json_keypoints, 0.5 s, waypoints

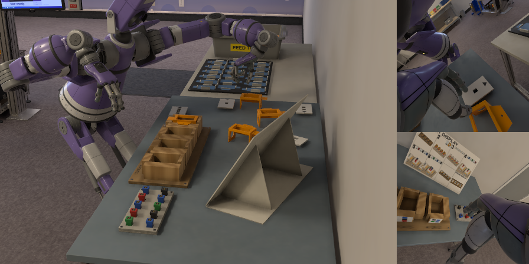R 432 -360 248, 0 0 -100, 100 0 0, 96, tips 15 -12 123, 21 106 124, 4 106 125, -13 107 122. L 405 431 130, 0 -1 -100, 89 46 0, 28, tips 15 -25 125, 24 -68 125, 6 -69 126, -10 -40 66. Base. Camera 1726 -1422 843, -60 70 -39, 76 65 0
{"right": {"points": [431.7, -359.9, 368.0, 373.6, -359.8, 248.0, 489.6, -360.1, 247.9], "thumb": [15.0, -12.0, 123.1], "index": [21.1, 105.7, 124.2], "middle": [4.0, 106.4, 125.3], "ring": [-12.5, 106.8, 121.6]}, "left": {"points": [405.1, 432.3, 249.6, 426.9, 442.4, 129.6, 383.9, 420.2, 129.7], "thumb": [14.9, -25.1, 124.7], "index": [23.7, -68.2, 125.3], "middle": [6.3, -68.6, 125.5], "ring": [-9.8, -39.9, 65.7]}, "base": [0.0, 0.0, 0.000]}

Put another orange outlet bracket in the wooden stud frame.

{"right": {"points": [431.6, -360.1, 367.6, 373.5, -360.0, 247.7, 489.5, -360.3, 247.5], "thumb": [14.9, -11.9, 123.1], "index": [21.1, 105.6, 124.3], "middle": [3.9, 106.2, 125.3], "ring": [-12.6, 106.7, 121.6]}, "left": {"points": [403.6, 435.4, 179.6, 425.5, 446.9, 59.7, 382.3, 425.0, 59.5], "thumb": [15.0, -25.0, 124.7], "index": [23.5, -67.6, 125.3], "middle": [6.3, -68.4, 125.3], "ring": [-9.8, -40.0, 65.4]}, "base": [-0.1, -0.1, 0.000]}
